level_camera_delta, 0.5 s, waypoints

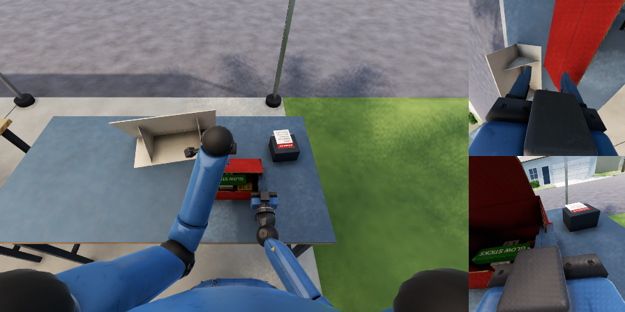R 108 731 420, -1 1 100, 100 -1 1, 2. L -40 578 433, 0 87 50, 0 50 -87, 60. Base. Head 0 54. Camera 1634, 0 81 59, 100 0 0

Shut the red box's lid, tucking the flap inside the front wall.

R500500501500500501498 L542549473500500500500 B500500500 E501500
